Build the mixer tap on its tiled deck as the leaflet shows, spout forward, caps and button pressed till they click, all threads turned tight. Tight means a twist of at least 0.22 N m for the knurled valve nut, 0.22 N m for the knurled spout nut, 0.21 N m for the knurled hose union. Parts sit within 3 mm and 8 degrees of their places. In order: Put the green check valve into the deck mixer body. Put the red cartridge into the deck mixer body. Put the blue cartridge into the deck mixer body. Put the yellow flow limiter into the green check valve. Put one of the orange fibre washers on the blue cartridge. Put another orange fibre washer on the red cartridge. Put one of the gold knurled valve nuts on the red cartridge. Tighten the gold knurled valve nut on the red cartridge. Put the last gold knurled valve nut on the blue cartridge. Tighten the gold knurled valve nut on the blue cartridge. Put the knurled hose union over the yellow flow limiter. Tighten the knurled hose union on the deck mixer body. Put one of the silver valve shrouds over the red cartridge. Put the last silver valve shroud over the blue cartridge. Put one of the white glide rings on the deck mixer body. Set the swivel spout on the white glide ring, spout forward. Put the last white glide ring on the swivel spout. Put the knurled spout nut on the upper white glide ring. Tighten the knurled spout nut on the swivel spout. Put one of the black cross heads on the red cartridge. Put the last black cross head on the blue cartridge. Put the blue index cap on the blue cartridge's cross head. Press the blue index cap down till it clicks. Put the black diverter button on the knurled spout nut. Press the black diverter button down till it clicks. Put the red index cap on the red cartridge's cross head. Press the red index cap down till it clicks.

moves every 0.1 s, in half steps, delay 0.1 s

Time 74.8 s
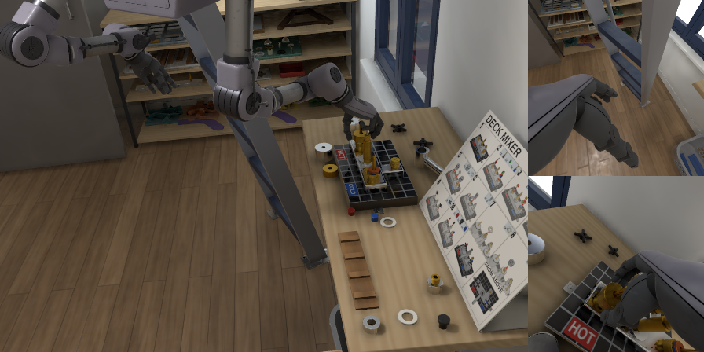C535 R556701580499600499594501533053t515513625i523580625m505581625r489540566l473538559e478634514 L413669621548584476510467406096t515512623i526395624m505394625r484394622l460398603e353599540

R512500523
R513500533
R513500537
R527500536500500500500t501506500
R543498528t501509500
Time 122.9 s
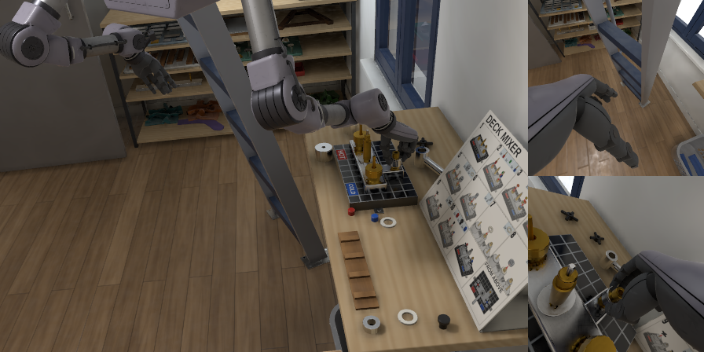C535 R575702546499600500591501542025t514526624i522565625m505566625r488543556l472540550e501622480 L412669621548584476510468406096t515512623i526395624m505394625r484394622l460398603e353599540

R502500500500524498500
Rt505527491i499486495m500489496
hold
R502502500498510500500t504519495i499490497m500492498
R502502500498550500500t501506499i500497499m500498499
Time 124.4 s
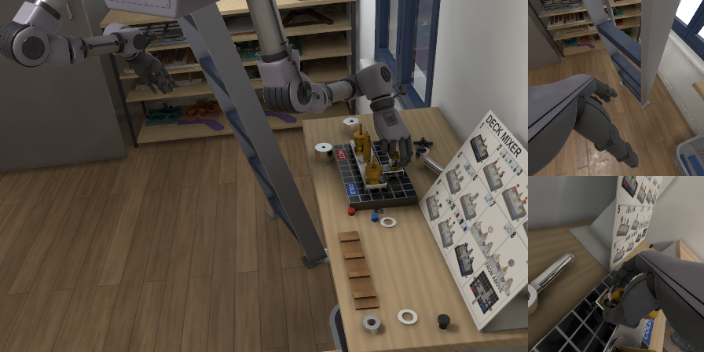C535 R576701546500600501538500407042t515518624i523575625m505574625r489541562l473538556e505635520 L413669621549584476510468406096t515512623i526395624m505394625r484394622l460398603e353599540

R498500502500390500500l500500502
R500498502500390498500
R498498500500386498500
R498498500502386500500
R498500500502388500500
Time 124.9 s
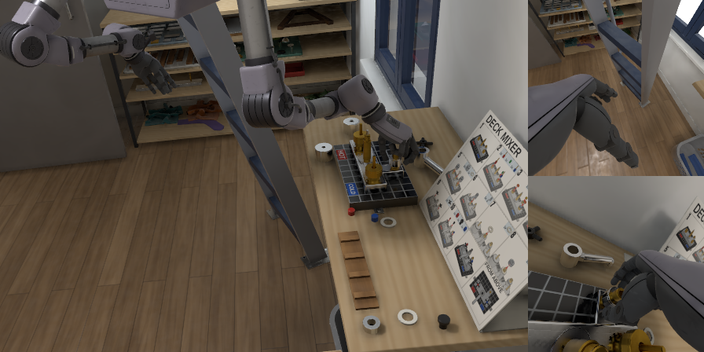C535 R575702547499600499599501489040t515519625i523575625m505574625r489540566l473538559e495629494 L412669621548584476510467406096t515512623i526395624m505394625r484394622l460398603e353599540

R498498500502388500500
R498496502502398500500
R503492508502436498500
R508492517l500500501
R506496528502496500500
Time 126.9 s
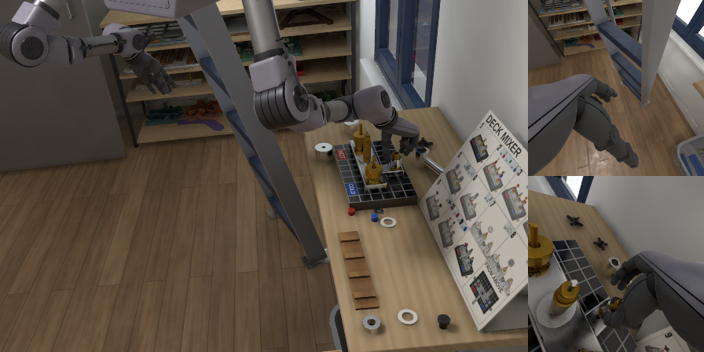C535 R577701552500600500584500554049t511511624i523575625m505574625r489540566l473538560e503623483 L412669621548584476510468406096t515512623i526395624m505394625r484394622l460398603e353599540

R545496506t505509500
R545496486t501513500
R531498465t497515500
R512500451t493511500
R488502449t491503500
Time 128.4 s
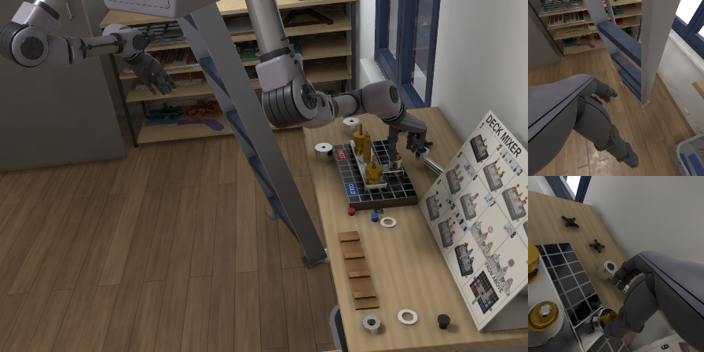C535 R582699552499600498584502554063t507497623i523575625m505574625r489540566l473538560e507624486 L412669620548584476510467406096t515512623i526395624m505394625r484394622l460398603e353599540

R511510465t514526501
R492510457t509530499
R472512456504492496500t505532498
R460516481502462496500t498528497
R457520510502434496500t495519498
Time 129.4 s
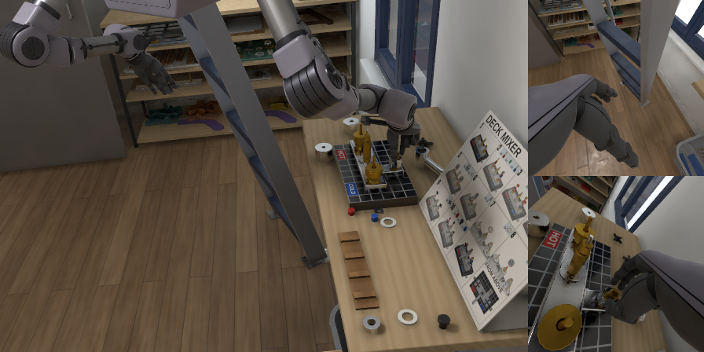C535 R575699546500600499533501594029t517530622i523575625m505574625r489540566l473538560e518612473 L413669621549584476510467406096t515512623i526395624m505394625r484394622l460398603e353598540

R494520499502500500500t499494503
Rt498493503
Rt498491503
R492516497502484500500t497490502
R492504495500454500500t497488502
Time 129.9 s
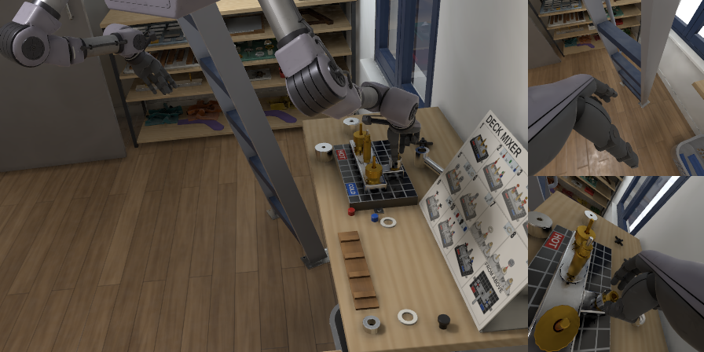C535 R575699547500600499528501596032t516528624i523575625m505574625r489540566l473538560e521610473 L413669621549584476510468406096t515512623i526395624m505394625r484394622l460398603e353599540

R495488492502450500500t498487502
R499470494502470500500t498486502
R500466500t500498499
R498482500t501503499
R498506500
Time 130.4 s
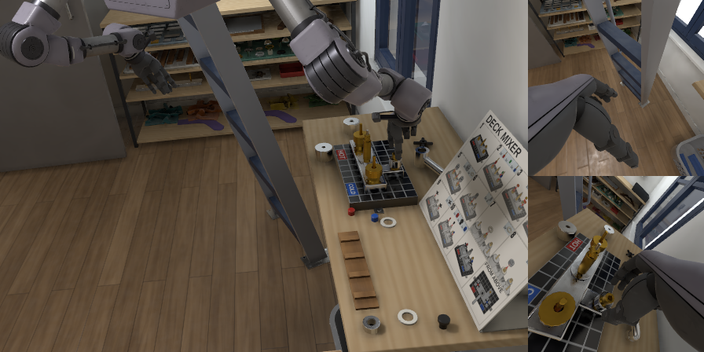C535 R575694546500600499505501600044t514515625i523575625m505574625r489540566l473538560e529603471 L413669621548584476510467406096t515512623i526395624m505394625r484394622l460398603e353599540

R500526500
R500536502
R500534500t500501500
R500522500
hold
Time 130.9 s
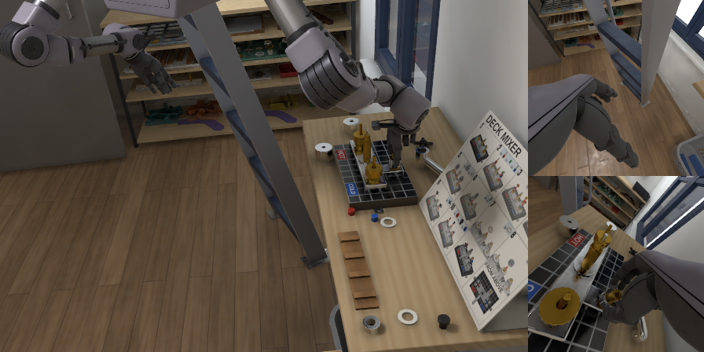C535 R575700546500600500506500600041t515519625i523575625m505574625r489540566l473538560e526608474 L413669621548584476510468406096t515512623i526395624m505394625r484394622l460398603e353599540

hold
hold
R500504498t500504500i500497500m500497501
R500508500t500508500i499493500m500494501
Rt500511500i499490500m500491500
R500502500500506500500t500505500i500495500m500494500
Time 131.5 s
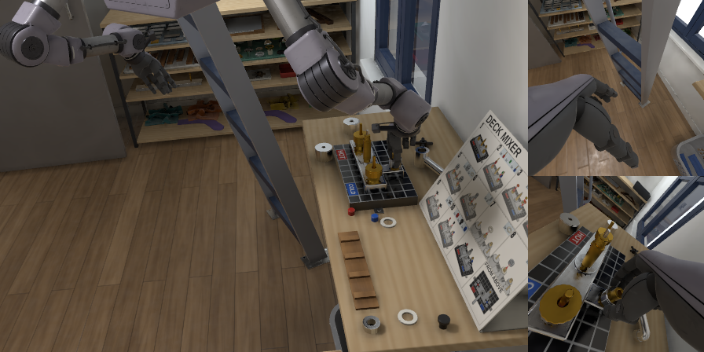C535 R575702546500600500506500600032t515524625i523570625m505570626r489540566l473538560e525610475 L413669621548584476510468406096t515512623i526395624m505394625r484394622l460398603e353599540

R500500500500534500500t500500499i500495500m500494500
R500502500500564500500t501506498i500498499m500498499l500500499
R498502500502580500500t501513497i500495499m500495498r500500498l500500498
R500500502502584500500t502520495i499492497m500493496r500500497l500500497
R500500502500584500500m500492496
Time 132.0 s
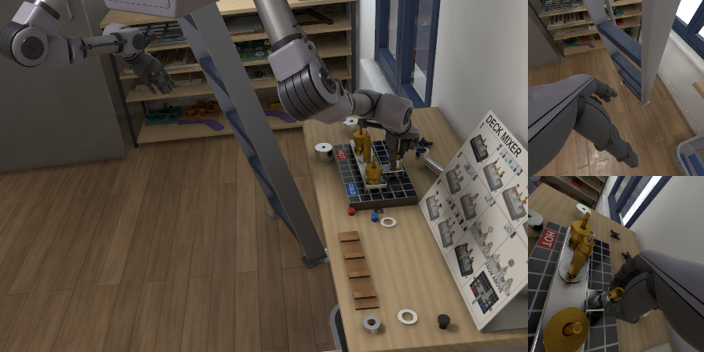C535 R575702546499600500549501587026t514526624i522567625m505567626r489540565l473538559e515613474 L413669621548584476510468406096t515512623i526395624m505394625r484394622l460398603e353599540

R500500504500588498500i499491497m500491496r500500497l500500498
R502500504500594498500i499491498r500500497l500500498
R502500502500600498500m500492497l500500498
R502500502500604498500r500500497l500500498
R504500502500608498500
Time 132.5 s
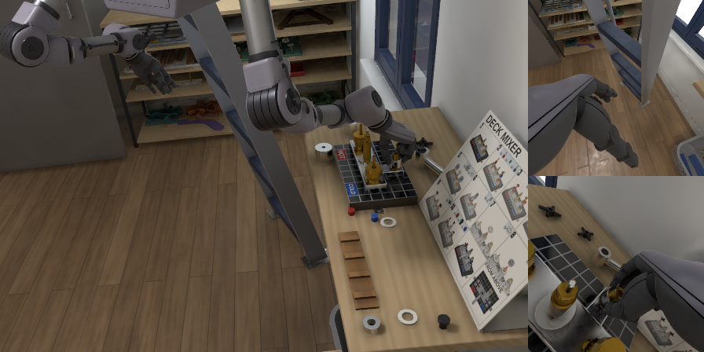C535 R575702546499600500597501522025t514527624i522567625m505567625r489540561l473538555e499624484 L413669621548584476510468406096t515512623i526395624m505394625r484394622l460398603e353599540

R504498502498608498500t504518495r500501497l500501498
R504498500498608498500
R504500500498608500500
R504498500498610500500r500501499l500501498
R504498500498610500500
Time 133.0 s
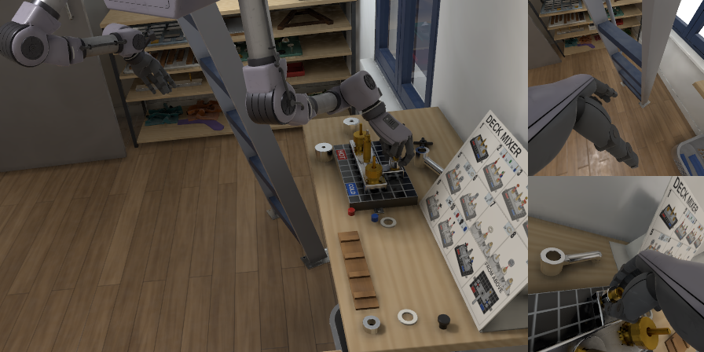C535 R575702546500600501573501432025t514526624i522566625m505566625r488541557l473539553e496633507 L412669621548584476510468406096t515512623i526395624m505394625r484394622l460398603e353599540

R504498500498606500500
R504498498498606500500r500501499l500501499
R504498498498606502500
R504498498500606502500
R502498498498576502500
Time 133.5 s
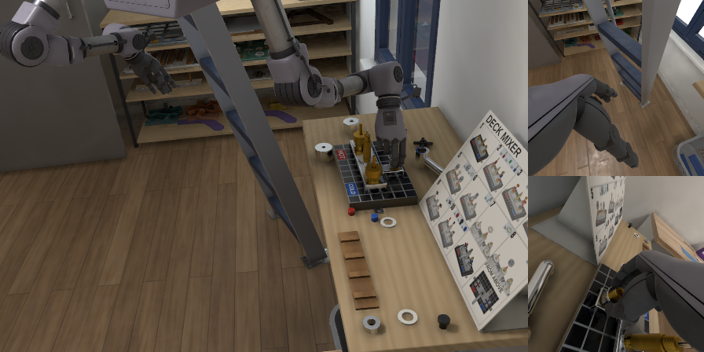C535 R575702546501600501478501403025t514526624i522566625m505567625r488542556l472540551e516632526 L413669621548584476510468406096t515512623i526395624m505394625r484394622l460398603e353598540

R502498498498536502500
hold
R502498498500502500500
hold
hold
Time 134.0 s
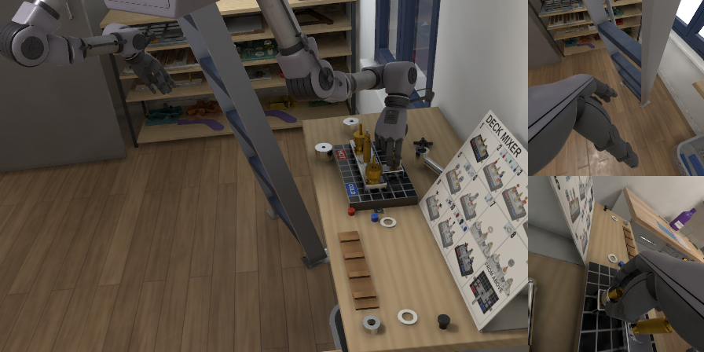C535 R575702546500600500462500407025t514526624i522566625m505567625r488543556l472540551e519631528 L412669621548584476510468406096t515512623i526395624m505394625r484394622l460398603e353599540

R502498498500496500500t503516496i499492498m500493498
R502500498500492500500t502507498i500497499m500497499
R502500498500488500500t500499500i500501500m500500499
R502500498500480500500m500501500
R504500500500450500500i500501500m500501500
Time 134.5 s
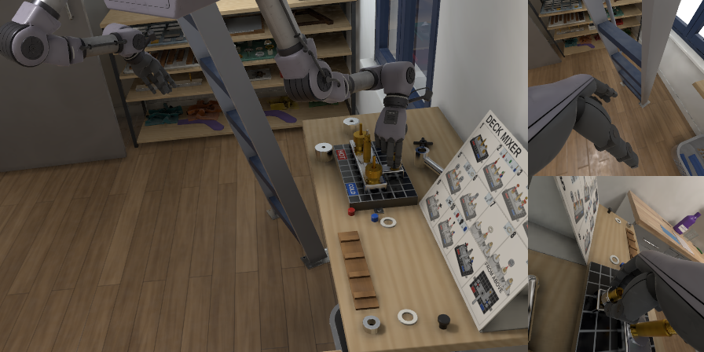C535 R575702546500600500468500405028t514525624i522567625m505567625r488543556l472540551e518632527 L412669621548584476510468406096t515512623i526395624m505394625r484394622l460398603e353599540

R502500502500420500500t500500499i500501500m500501500
R496500502500402500500t500499500i500502500m500502500
R496500500498404500500t500496500i500505500m500505500r500499502l500499501
R498500500498438500500t500496500r500499505l500499504
Rm500503500r500499505l501497506
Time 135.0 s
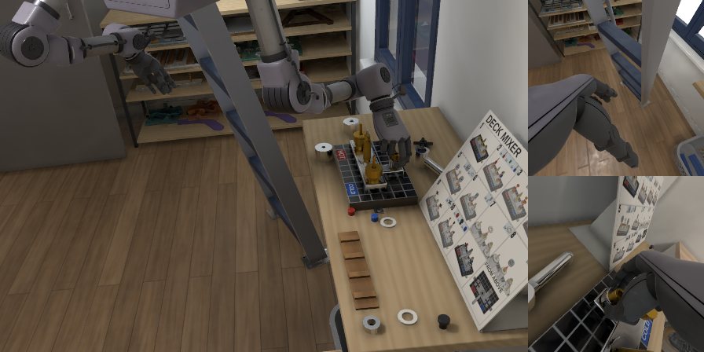C535 R575702546499600499538500407035t514522624i523571625m505572625r488542557l472540551e506635520 L412669621548584476510467406096t515512623i526395624m505394625r484394622l460398603e353599540

Rr500499506l501498506
Rt501500500r500499505l500499504
Rt501501500r500499504l500500503
hold
R500502500502482500500t500503500i500497500m500497500r500500502
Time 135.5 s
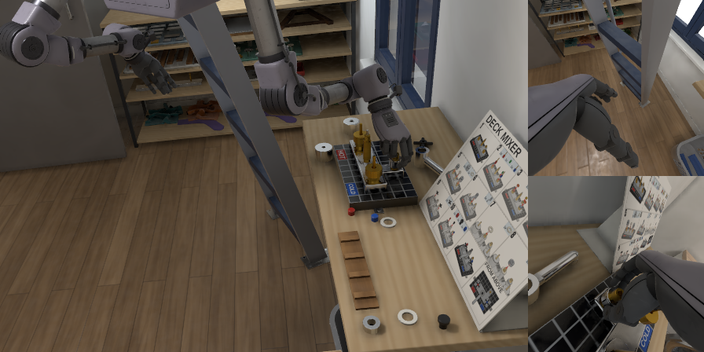C535 R575702546500600500542500409038t515520624i523573625m505573625r489540565l473538559e504635518 L413669621548584476510468406096t515512623i526395624m505394625r484394622l460398603e353599540

R500502502502450500500t500506500i499493500m500493500r500500501
R498502498500446500500t500509500i500495500m500490500
R498500500500474498500t500504500i500495500m500495500
R502498500500502498500t500499500m500499500
R502500500500518500500t501515496i499492498m500493497r500500499l500500499
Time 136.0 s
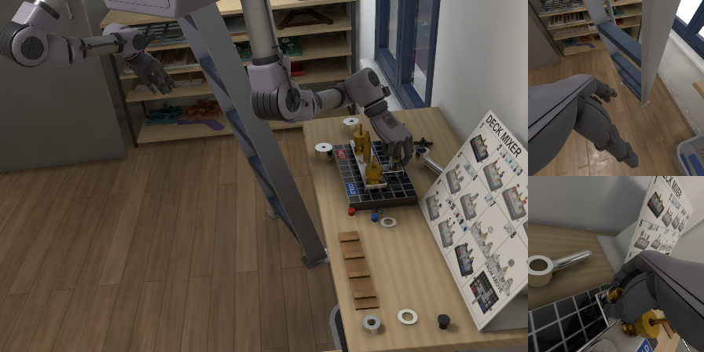C535 R575702546500600500565500424028t515524625i522567625m505567626r489540566l473537559e499634512 L413669621548584476510467406096t515512623i526395624m505394625r484394622l460398603e353599540

R502500500500532500500t502530489i499486495m500486493r500500497l500500497
R500500500500552500500t504536485i499484494m500483492
R500498500500564500500t504529490i499488496m500487495r500500497
R502498498500570500500t504529490i499487496m500486495r500500497l500500498
R502498498500568500500l500500498
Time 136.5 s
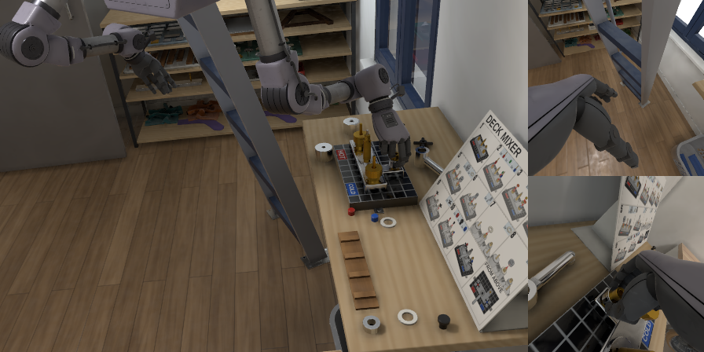C535 R575702546500600500529500404024t514526624i522565625m505566625r489540563l473537556e505635520 L413669621548584476510468406096t515512623i526395624m505394625r484394622l460398603e353599540

R502498498500568502500t504530489i499486496m500485494r500500497l500500498
R500498498500568502500t505533487i499484495m500483493r500501497l500501498
R500498498500570500500t505535485i499483494m500482492l500501498
R500498498500552500500r500501497l500501498
R500498500500526502500t505531488i499485495m500485493l500501498
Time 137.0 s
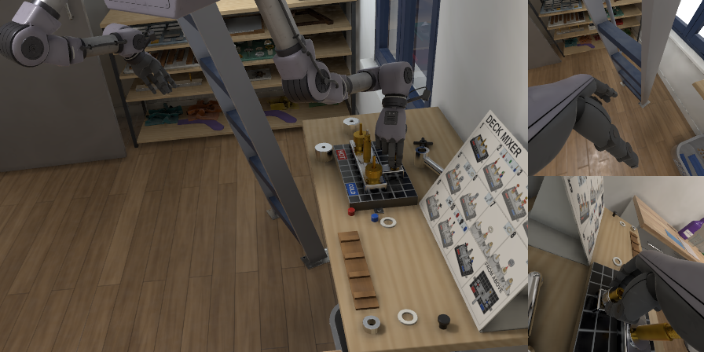C535 R575702546501600500465500406024t514527624i522565625m505566625r488541558l473538553e519631528 L413669621549584476510468406096t515512623i526395624m505394625r484394622l460398603e353598540

Rt505529490i499486496m500485494r500501498
R500498500500500500500t504523493i499490497m500488496
Rt503522493m500489496r500501499l500501499
Rt503521494i499490497
R502498500500498500500t501511498i500495499m500495498
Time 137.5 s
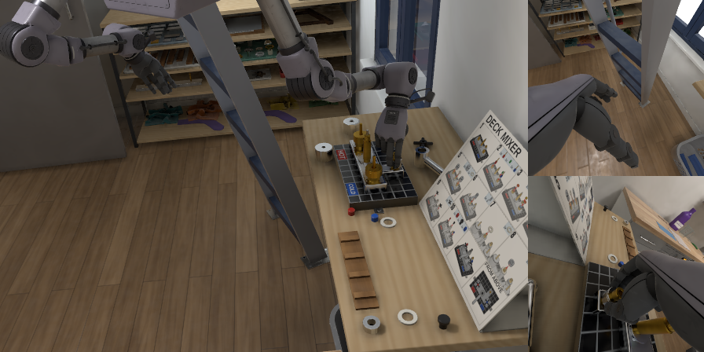C535 R575702546500600500462500408025t515526624i522565625m505566625r488542556l472540551e519631528 L413669621548584476510468406096t515512623i526395624m505394625r484394622l460398603e353599540

R502498500500494500500t500501500i500499500m500499500l500499501
R502498500500490500500t500500499i500501500m500501500r500500501
R502498500500488500500t500500499
R502500500500466500500t500500499i500501500m500501500
R500500502502430500500i500501500m500501500
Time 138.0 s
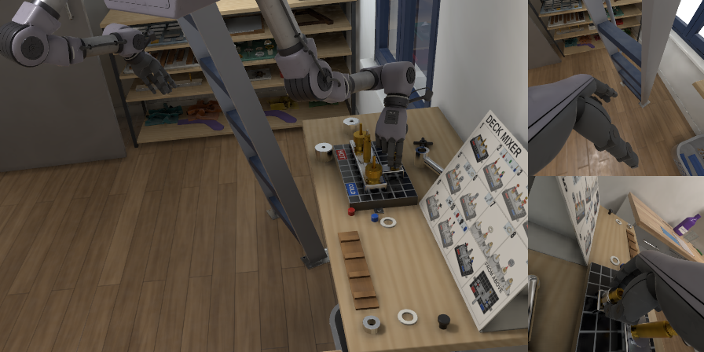C535 R576702546500600500470500405029t515524624i522567625m505568626r488543556l473539552e518632528 L413669621548584476510468406096t515512623i526395624m505394625r484394622l460398603e353599540

R496502502500404500500t500495500i500505500m500504499r500499500
R498500502500394498500i501506500m500506499r500498504l500499503
R498500502500392498500t500496501m500505500r500499505l500499505
R498500500500392500500t500499501i500502500m500501500r500499505
R498502500500392500500r500499506l500500504
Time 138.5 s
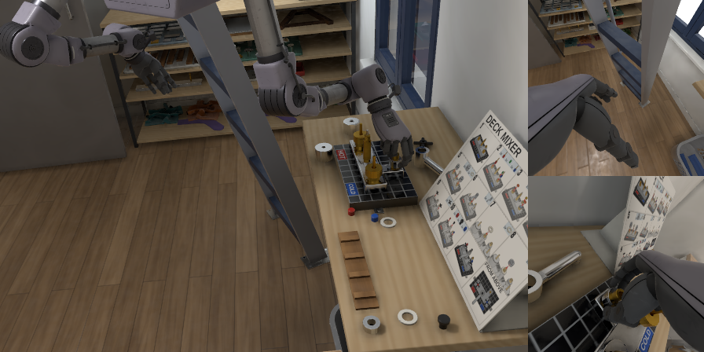C535 R575702546499600500563500422039t515519624i523573625m505574625r489541561l473538556e500635513 L413669621548584476510467406096t515512623i526395624m505394625r484394622l460398603e353599540

R500500500502394498500t500501500m500499500l500500503
R498500500502416498500t500501500
R498500500502458500500
R498500502502488500500r500500501
hold
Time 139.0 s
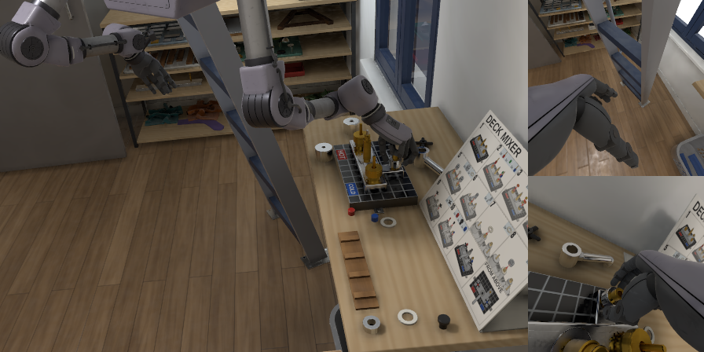C535 R575702547500600500595500468038t515520625i523573625m505573625r489540565l473538559e495631499 L413669621548584476510467406096t515512623i526395624m505394625r484394622l460398603e353599540

hold
hold
R500500500500466500500t500502500i500498500m500498500
R500502500500436500500t500505500i499495500m500495500
R500502496500450500500t500505500i499495500m500495500
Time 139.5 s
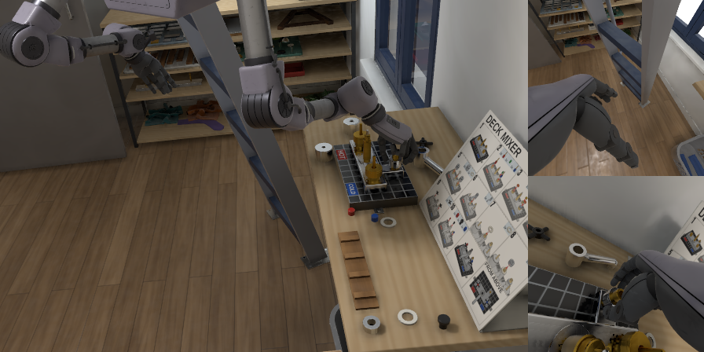C535 R575702547500600500599500483036t515521625i523572625m505572625r489540566l473538559e495631497 L413669621548584476510468406096t515512623i526395624m505394625r484394622l460398603e353599540

R500500500500488500500t500505500i499495500m500495500
R500498504500512500500t500500499i499494500m500495500
R500500502500524500500t500502500i500497500m500498500
R500500500500542500500t502517496i499493498m500493497r500500498l500500499
R500500500500560500500t504533489i499487495m500487494r500500497l500500497
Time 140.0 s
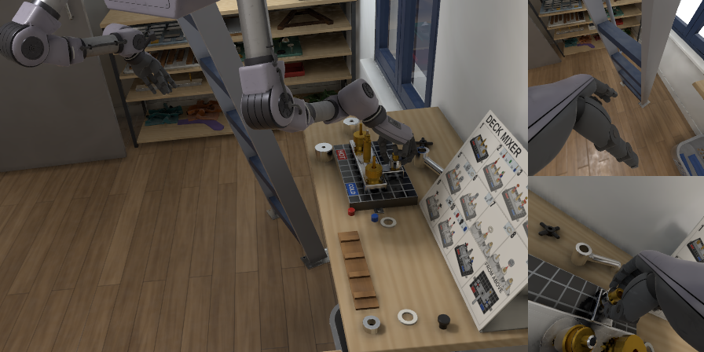C535 R575702547500600500598500480027t514524625i522566626m505567626r489540566l473538559e495630496 L413669621548584476510468406096t515512623i526395624m505394625r484394622l460398603e353599540

R500500500500572500500t505542481i498481492m500481490
R502500498500574500500t505540482r500500497
R502500498500572500500t505537485i499481494m500481492r500500497l500500498
R502498498498570500500t505530489i499486496m500484494l500500498
R502498498498572500500t506529489m500485494r500500497l500500498
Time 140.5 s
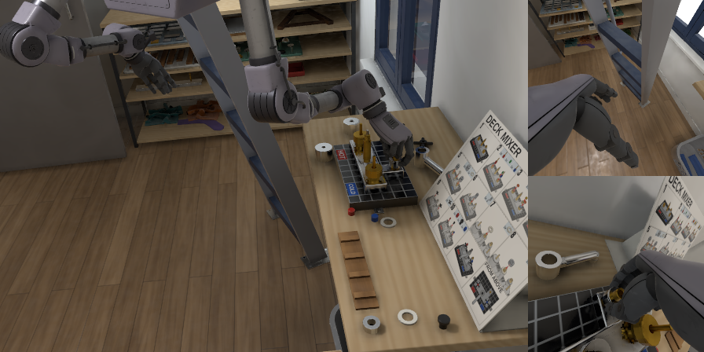C535 R575702547500600501571501429024t512527624i522565625m505567625r489540561l473538555e497634509 L413669621548584476510468406096t515512623i526395624m505394625r484394622l460398603e353599540

R500500496498572500500t507531488m500484493l500501498
R500500496500572502500r500501497l500501498
R500500496500574502500t509530489l500501498
R498500496500572502500t511528490i499488496m500485494r500501498l500501498
R498498496500574502500t513527491i499489496r500501498
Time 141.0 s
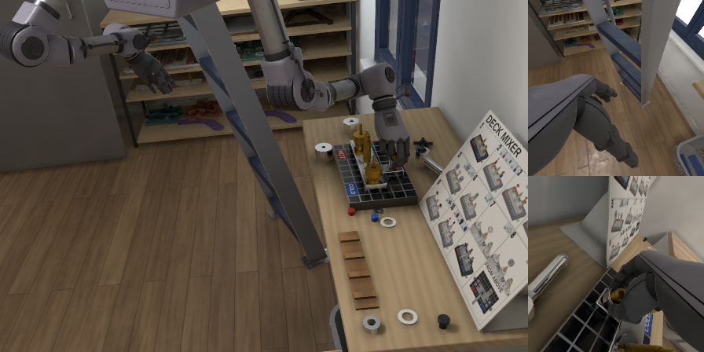C535 R576702546501600500513500401024t508527624i522564625m505567625r488541558l473539552e508634522 L413669621549584476510468406096t515512623i526395624m505394625r484394622l460398603e353598540

R496500498500572502500t514526492m500486495l500501499
R496500498500568502500i499490497r500501499
R502498500500546500500t515527491i499488496r500501499
Rm500490496
Rt510527491r500501500
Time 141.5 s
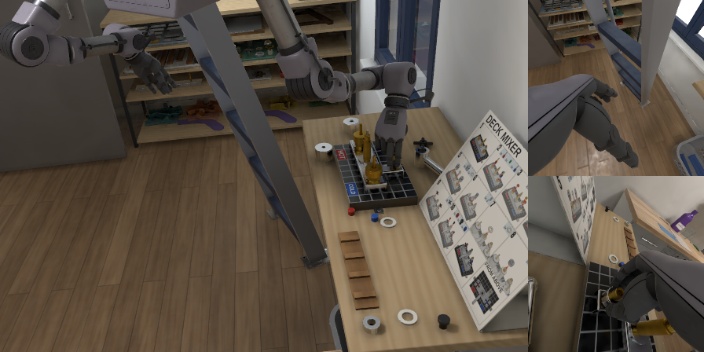C535 R575702546500600500463500407024t513526624i522565625m505565625r488542556l472540551e519631528 L413669621548584476510468406096t515512623i526395624m505394625r484394622l460398603e353598540

Rt509528491i499486496m500488495
Rt509529490
Rm500487494
R502498500500500500500t505515496i499493498m500493497
R502498500500496500500t500499500i500500499m500499500
R502498500500492500500i500501500m500501500
R502498500500490500500t500499500
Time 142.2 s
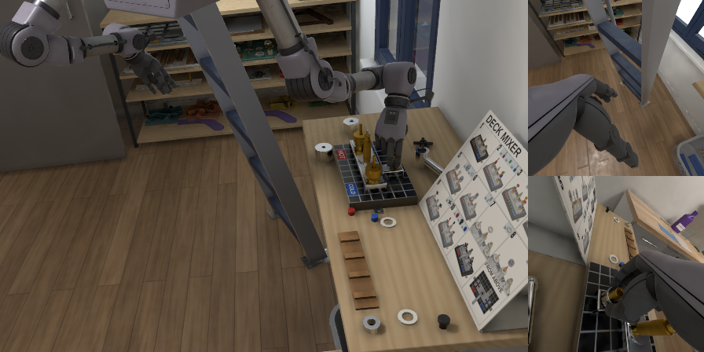C535 R575702546500600500466500406028t513524624i522567625m505567625r488543556l472540551e519631528 L413669621548584476510468406096t515512623i526395624m505394625r484394622l460398603e353599540

R502500500500468498500i500501500m500501500
R502500500500434498500t501499500i500501500m500501500
R498502502500410500500t501495500i500505500m500504500
R498500502500400500500t501494499m500506499r500498504l500499504
R498500502500420500500t501497500i500504500m500504500r500497506
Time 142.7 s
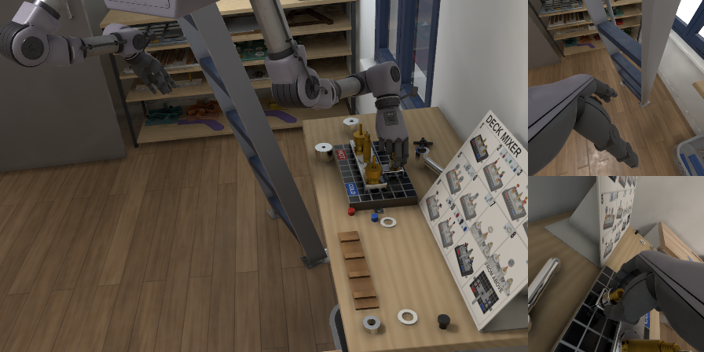C535 R576702546500600500525500403036t514520624i523571625m505571625r488543557l472540552e507634521 L413669621548584476510468406096t515512623i526395624m505394625r484394622l460398603e353599540

R498500500500458500500t501500500r500498507l500499504
Rr500499506l500499504
Rr500500504l500499504
Rt500501500r500500503
Rl500499502
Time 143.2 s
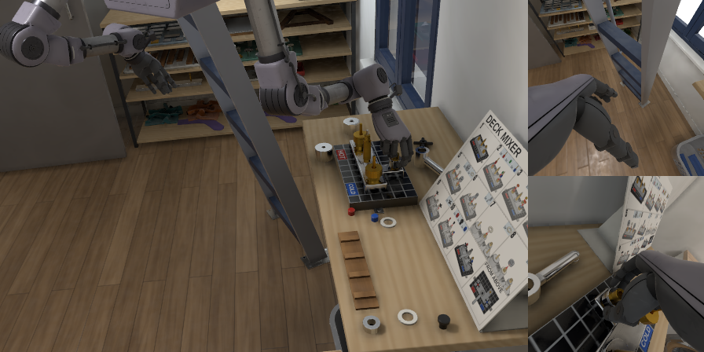C535 R576702546500600500542500409038t515520624i523572625m505573626r489540565l473538558e504635518 L413669621548584476510468406096t515512623i526395624m505394625r484394622l460398603e353599540

R500500500500496500500t500502500i500498500m500498500
R500502500500468500500t500505500i500495500m500495500
R498502500500444500500t500508500m500494500
R496502498500458498500t500504500i500495500m500494500
R500500500500488498500t500499500i500495500m500494500
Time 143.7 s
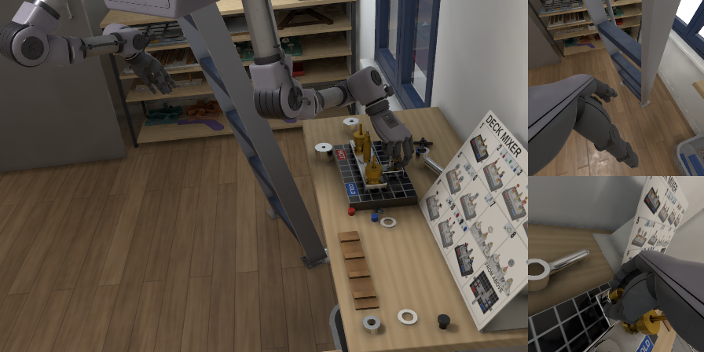C535 R575702546500600500564500424028t515525625i522568625m505568626r489540566l473537559e499634513 L412669621548584476510467406096t515512623i526395624m505394625r484394622l460398603e353599540

R502500500500512500500t500507498i500496499m500496498
R502500500500524500500t502524493i499490497m500490496r500500498l500500498
R500500500500542500500t504539484i499484494m500484492r500500497
R500498498500558500500t506542481i499482493m500482491l500500497
R500498498500566500500i498480493m500480491r500500497
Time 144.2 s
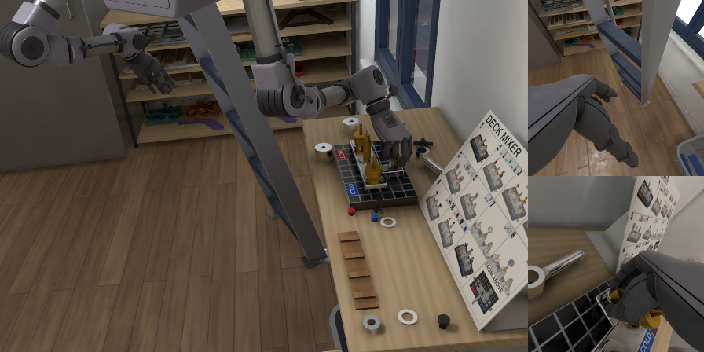C535 R576702547500600501540500408024t512527624i522565625m505567625r489540563l473537557e504635519 L413669621548584476510468406096t515512623i526395624m505394625r484394622l460398603e353599540

R498500496500568502500t509540482m500479490r500500497l500500498
R496498496500570502500t512539483i499482494m500478490l500500498
R494498497500572502500t515537484i499486495m500479491r500500497l500500498
R498498498500572502500t516534486i499487495m500482492l500500498
R496498498500566502500t517531489i499489496m500485494r500501497l500501498
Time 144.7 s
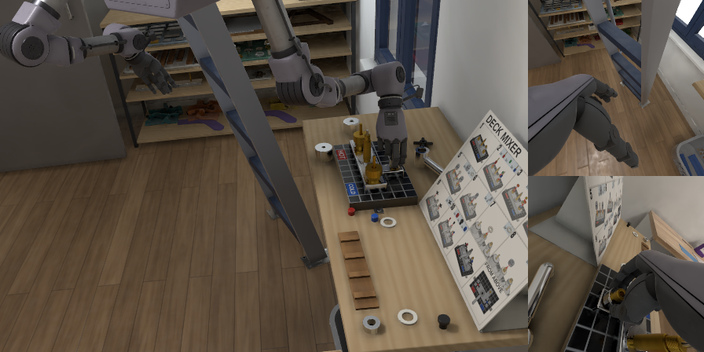C535 R576702546501600500481501402023t506527623i522563625m505567625r489540559l473537554e516632527 L413669621549584476510468406096t515512623i526395624m505394625r484394622l460398603e353598540

R494500501500544502500t519528490i499490497m500486494r500501497l500501498
Rt518527491i499489497m500487495l500501498
Rt517526491m500490496r500501498
Ri499487496l500501499
R504498498500502500500t507521494i499490497m500491497
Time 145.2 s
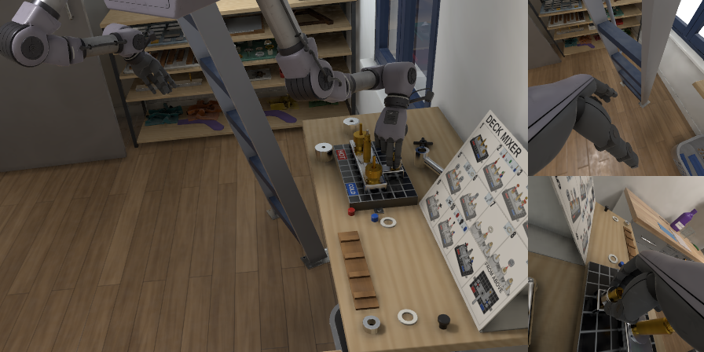C535 R575702546500600500463500407024t516526624i522566625m505565625r488542556l473539552e519631528 L412669621548584476510468406096t515512623i526395624m505394625r484394622l460398603e353598540

R504498498500498500500t501507499i500497499m500497499
R504498500500494500500t498500500i500501500m500501500r500499501l500499501
R502498500500490500500t498500500
R502498500500482500500t499500500i500501500
R502500500500452500500t500499500i500501500m500500499
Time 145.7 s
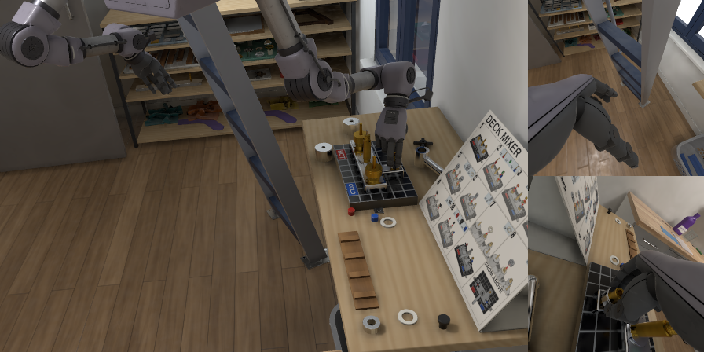C535 R575702546500600500468500405028t514524625i522567625m505567625r488541556l473538552e518632528 L413669621548584476510468406096t515512623i526395624m505394625r484394622l460398603e353599540

R502502502500420500500t500498499i500503500m500502499
R498502502500402500500t500494499i501506500m500506499r500500503l500500502
R498500502500404498500t500496500i500505500m500507500r500499505l500499504
R498498500500440498500t501498500r500499506l500499505
Rm500500501r500499506l500500505
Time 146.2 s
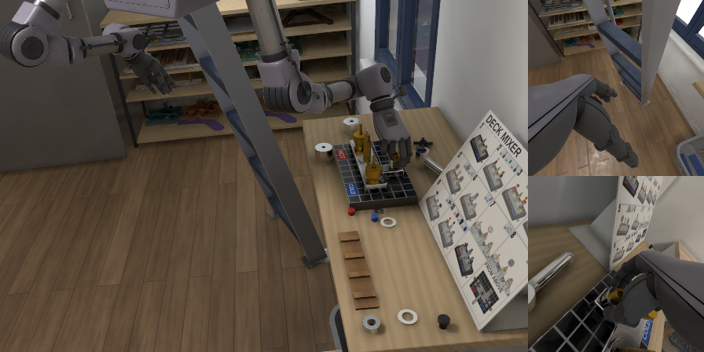C535 R575702546500600500537500407039t514519624i523573625m505574625r489541560l473538555e506635520 L413669621548584476510467406096t515512623i526395624m505394625r484394622l460398603e353599540

Rt501501500
Rr500500503
Rl500500501
Rt500501500
R500502500500482500500t500503500i500497500m500496500
R500502500500450500500t500506500i499493500m500495500
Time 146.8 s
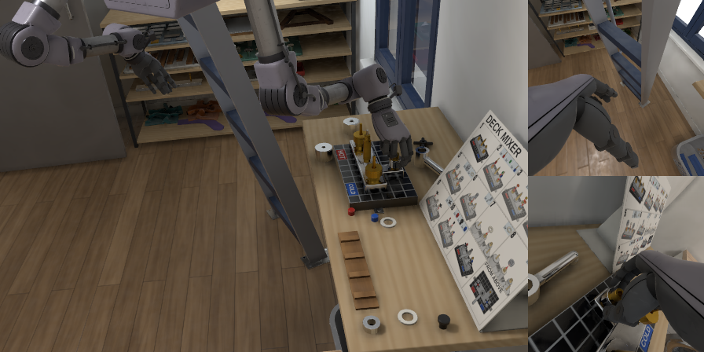C535 R575702546500600500541500409038t515520624i523573625m505573625r489540566l473538559e504635518 L413669621548584476510468406096t515512623i526395624m505394625r484394622l460398603e353599540

R498502498500448500500t500509500i500495500m500495500
Rt500504500i500495500m500495500
R502498502500502500500t499498500i500495500m500495500
R502500500500518500500t500507498i500496499m500496498
R500500500500532500500t502525492i499489496m500490495r500500498l500500498
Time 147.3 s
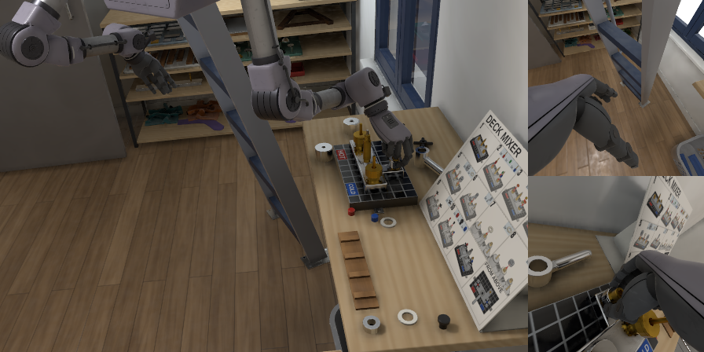C535 R575702546500600500563500423028t515524625i522567626m505567626r489540566l473538560e499635513 L413669621548584476510468406096t515512623i526395624m505394625r484394622l460398603e353599540

R500500500500550500500t505539484i499484494m500484492r500500497
R500500500500564500500t506541482i499482493m500482492l500500497
R500498498500568500500i498481493m500480491r500500497
R498498496500568502500t510539483r500500497l500500498
R496500496500570502500l500500498
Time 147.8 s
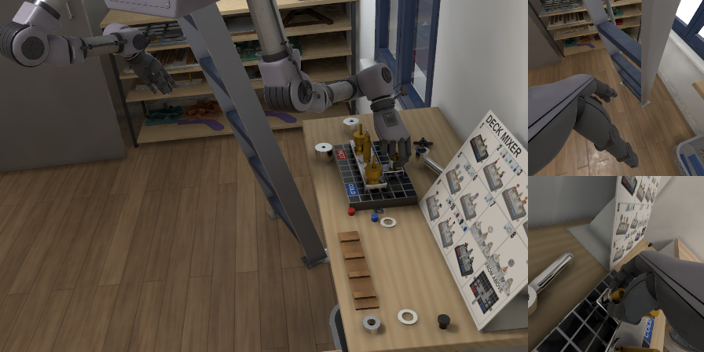C535 R576702547501600500523500403024t509527623i522564624m505567625r489540563l473538557e507634522 L413669621549584476510468406096t515512623i526395624m505394625r484394622l460398603e353599540

R494498499500570502500t515537484i499485495m500480491r500500497l500500498
R496498498500570502500t516536485i499486495m500482492l500500498
R494500499500556502500t517534487i499488496m500483493r500501497l500501498
R494500501500530502500t519532488i499489496m500484493l500501498
Rt519530489m500487494r500501498l500501498
